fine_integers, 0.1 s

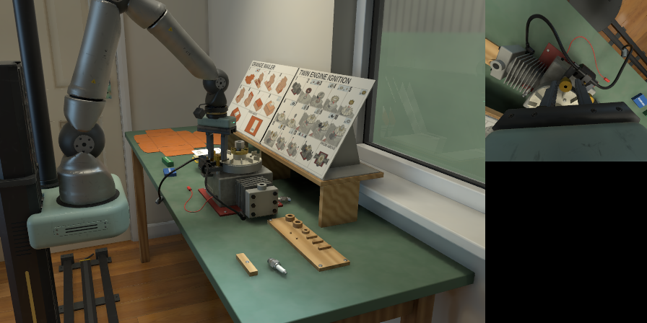R 424 39 167, 0 0 -100, -69 72 0, 34. Base. Camera 42 -1212 539, 33 90 -29, 94 -35 0
42446,3917,16663,11660,-29171,-16,3436,0,0,0

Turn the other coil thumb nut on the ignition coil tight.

42426,3916,16669,18590,-25320,-15,3435,-3,8,0
